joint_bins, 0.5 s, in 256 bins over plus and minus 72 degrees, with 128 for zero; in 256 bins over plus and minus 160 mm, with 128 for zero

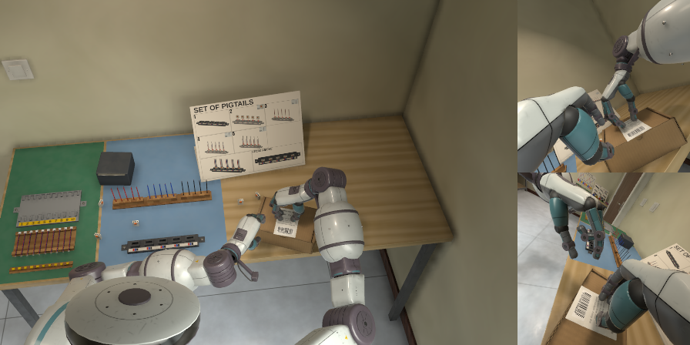R joints 83 28 -39 76 84 -91 -59, 810 -133 902, 0 2 -100, -3 100 2, 25, tips 19 35 154, 30 78 155, 6 82 156. L joints 68 25 -63 123 -19 -81 71, 702 -69 941, 61 -14 -78, -79 -2 -61, 25, tips 21 -27 154, 22 -90 155, 8 -54 93. Torso joints 426. Base. Camera -200 -341 2403, 60 19 -78, 31 -95 1

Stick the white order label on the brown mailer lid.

126 128 128 129 128 129 127 43 128 128 128 128 128 128 128 128 128 139 155 139 136 176 139 108 120 128 142 127 128 114 127 128 128 128 128 128 128 128
